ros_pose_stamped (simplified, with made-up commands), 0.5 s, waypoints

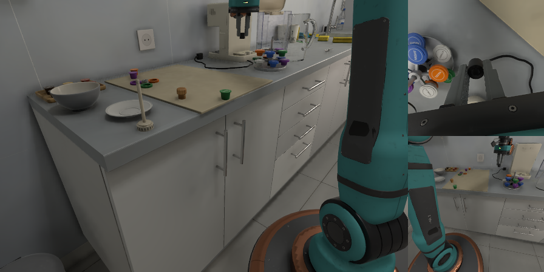R 614 -395 1003, 0 0 -100, 71 71 0, 21. Camera 109 511 1085, 55 -69 -47, -79 -61 -3
pose: {position: {x: 0.6144, y: -0.3948, z: 1.0030}, orientation: {x: -0.384, y: -0.923, z: -0.002, w: 0.000}}
gripper: {position: 0.0212}

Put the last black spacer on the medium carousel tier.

pose: {position: {x: 0.5324, y: -0.5108, z: 1.0211}, orientation: {x: -0.384, y: -0.923, z: 0.001, w: 0.001}}
gripper: {position: 0.0187}
